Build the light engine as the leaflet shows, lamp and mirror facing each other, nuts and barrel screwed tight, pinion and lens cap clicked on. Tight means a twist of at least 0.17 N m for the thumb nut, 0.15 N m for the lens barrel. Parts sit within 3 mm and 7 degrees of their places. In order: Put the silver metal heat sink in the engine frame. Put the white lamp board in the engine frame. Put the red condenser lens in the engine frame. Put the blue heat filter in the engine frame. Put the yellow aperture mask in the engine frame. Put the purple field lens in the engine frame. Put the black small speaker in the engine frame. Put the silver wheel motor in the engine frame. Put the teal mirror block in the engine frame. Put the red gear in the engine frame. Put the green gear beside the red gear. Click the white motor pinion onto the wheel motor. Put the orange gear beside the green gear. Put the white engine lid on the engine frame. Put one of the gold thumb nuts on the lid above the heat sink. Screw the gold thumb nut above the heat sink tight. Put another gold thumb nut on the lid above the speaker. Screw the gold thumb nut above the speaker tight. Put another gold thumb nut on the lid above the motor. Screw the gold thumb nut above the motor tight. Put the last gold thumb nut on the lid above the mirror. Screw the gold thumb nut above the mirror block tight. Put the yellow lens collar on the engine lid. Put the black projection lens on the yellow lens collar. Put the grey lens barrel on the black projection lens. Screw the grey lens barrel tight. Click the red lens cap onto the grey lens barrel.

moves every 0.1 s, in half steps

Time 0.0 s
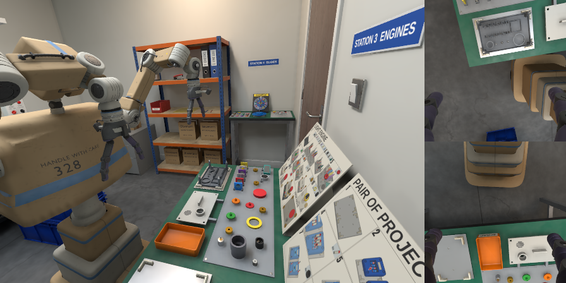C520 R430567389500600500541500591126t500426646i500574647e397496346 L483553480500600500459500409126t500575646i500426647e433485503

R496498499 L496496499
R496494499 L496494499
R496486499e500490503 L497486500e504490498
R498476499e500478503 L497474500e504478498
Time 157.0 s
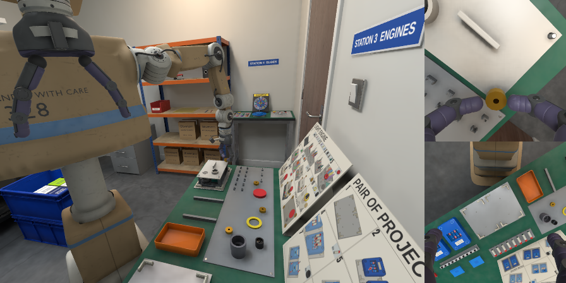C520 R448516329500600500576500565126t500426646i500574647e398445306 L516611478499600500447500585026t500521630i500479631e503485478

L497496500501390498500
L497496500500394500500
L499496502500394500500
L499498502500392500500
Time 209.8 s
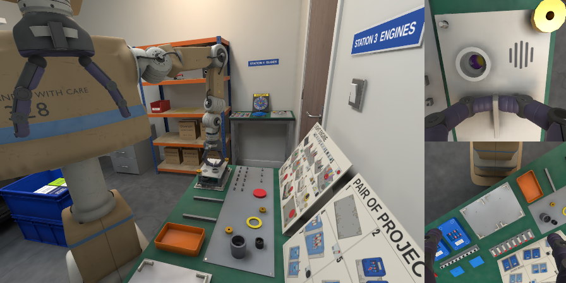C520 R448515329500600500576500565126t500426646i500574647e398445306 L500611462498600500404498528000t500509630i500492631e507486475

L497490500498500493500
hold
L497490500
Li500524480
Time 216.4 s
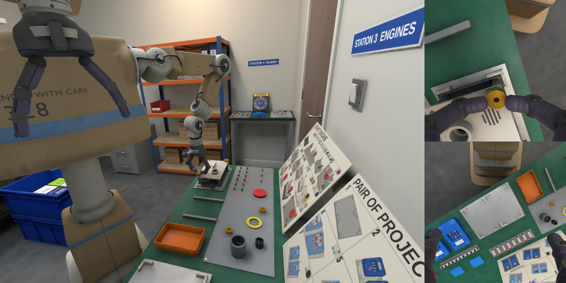C520 R448515329500600500576500565126t500426646i500574647e399445306 L482610446500600500422500563017t500518629i500485630e510496472

L496498499500608500500i500510495
L496498499500606500500t500493497i500511495
L496498499500604500500t500492496i500512494
L496498499498606499500
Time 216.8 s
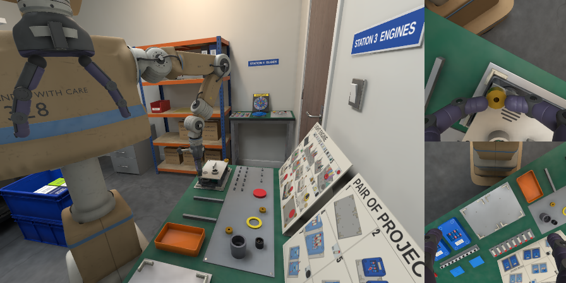C520 R448515329500600500576500565126t500426646i500574647e399445306 L482610445499600500488500599017t500518630i500485630e510496472

L496498502498608499500
L496498502500604500500
L496498502501600498500
L497498500501562498500
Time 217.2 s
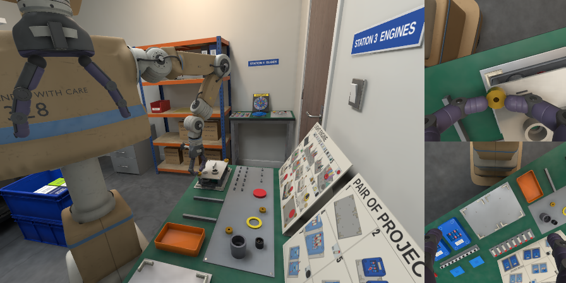C520 R448516329500600500576500565126t500426646i500574647e399445306 L482610446500600500556500583017t500518630i500485631e510496472

L497498500500526500500
hold
hold
L497498500498542499500
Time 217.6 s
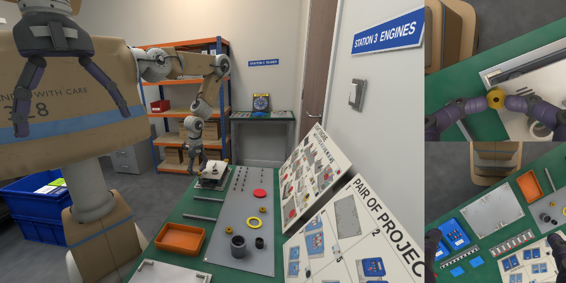C520 R448515329500600500576500565126t500426646i500574647e399445306 L482610446499600500562500578017t500518630i500485631e510496472

L497498500498588499500
L496498502500608500500
L496498502501610498500
L497498500501610498500
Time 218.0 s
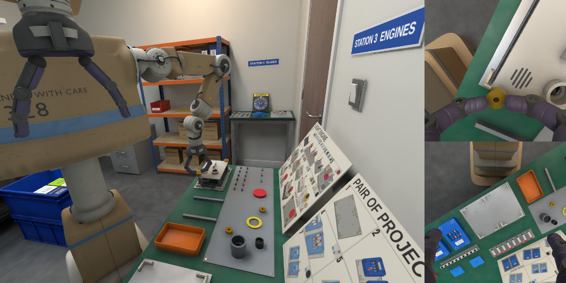C520 R448516329500600500576500565126t500426646i500574647e399445306 L482610446500600500599500514017t500518630i500485631e510496472

L497498500500610500500
L499498502500608500500
L499498502498608499500
L499498502498610499500
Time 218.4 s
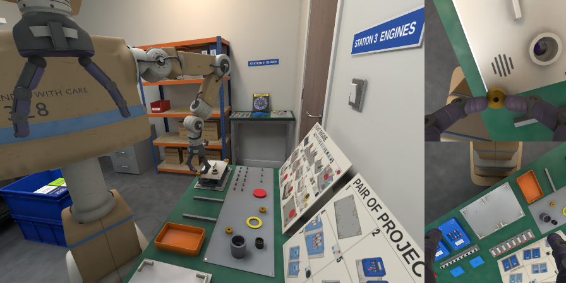C520 R448515329500600500576500565126t500426646i500574647e399445306 L482610446500600500579500439017t500518630i500485631e510496472

L499498502500610500500
L499498502500608500500
L499498502500608500500
L497498500500608500500
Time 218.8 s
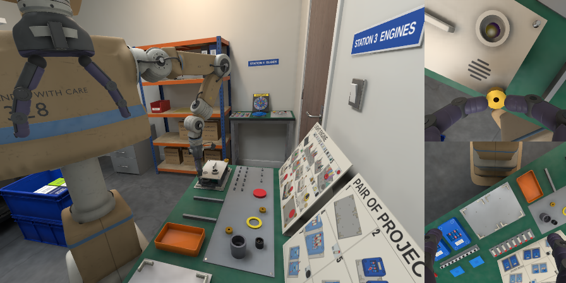C520 R448516329500600500576500565126t500426646i500574647e399445306 L482610446499600500513500401017t500518630i500485631e510496472

L497498500498612499500
L497498500498612499500
L497498500500604500500
L497498500500566500500
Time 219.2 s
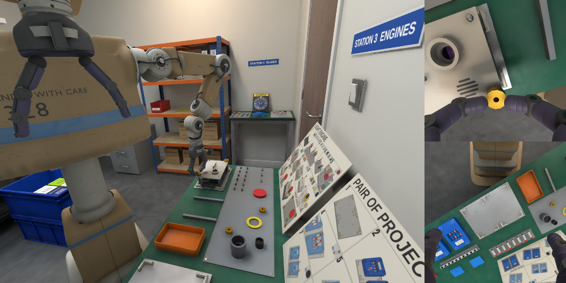C520 R448515329500600500576500565126t500426646i500574647e399445306 L482610446500600500442500419017t500518630i500484631e511496472

L497498500500524500500
L497498500500504500500
hold
Lt500494497i500510496
Lt500498499i500503499
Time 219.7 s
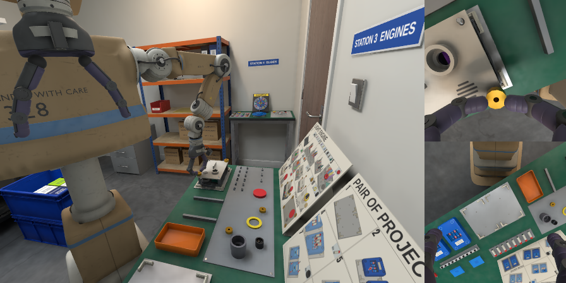C520 R448515329500600500576500565126t500426646i500574647e399445306 L482610446500600500438500422017t500518630i500485631e511496472

L497498500500490500500t500501500i500499500
L496498502500456500500t500503500i500497500
L496498502500418500500t500505500i500495500
L496498502501398498500t500503500
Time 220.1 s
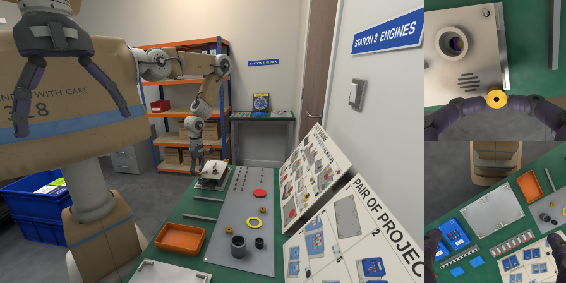C520 R448515329500600500576500565126t500426646i500574647e399445306 L482610446499600500473500404024t500522630i500481631e511496472

L496498499501392498500t500501500i500497500
L496498499500392500500
L496498499500390500500
L497496500500390500500
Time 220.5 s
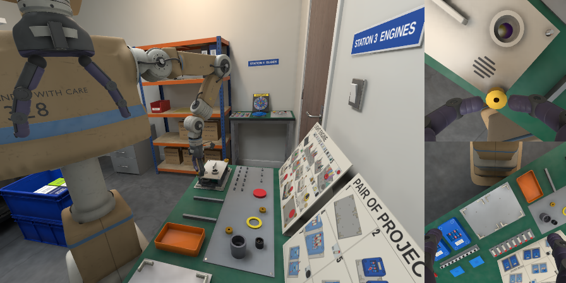C520 R448515329500600500576500565126t500426646i500574647e399445306 L482610446499600500549500413026t500522630i500479631e511496472

L497496500500390500500
L497498500500392500500
L496498499500392500500
L496498499500392500500
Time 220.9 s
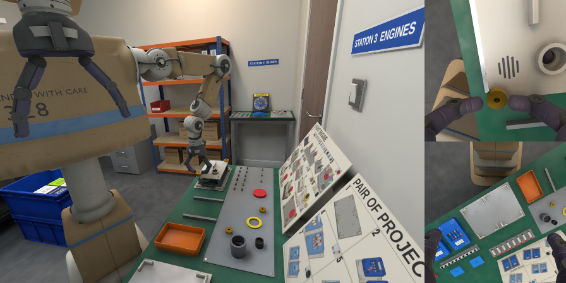C520 R448515329500600500576500565126t500426646i500574647e399445306 L482610446499600500596501472026t500522630i500479631e511496472

L498496499501392498500
L498498499501390498500
L497498500500392500500
L497498500500394500500
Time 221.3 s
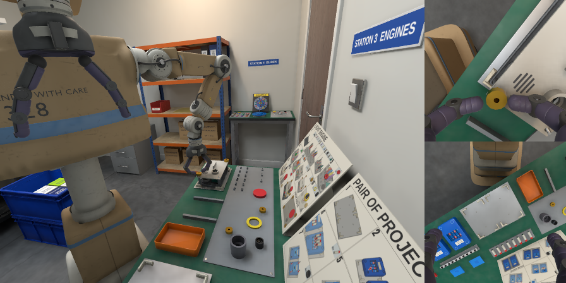C520 R448516329500600500576500565126t500426646i500574647e399445306 L482610446500600500587500549026t500522630i500479631e511496471

L497496500500392500500
L497496500500392500500
L498498499500394500500
L498498499500392500500
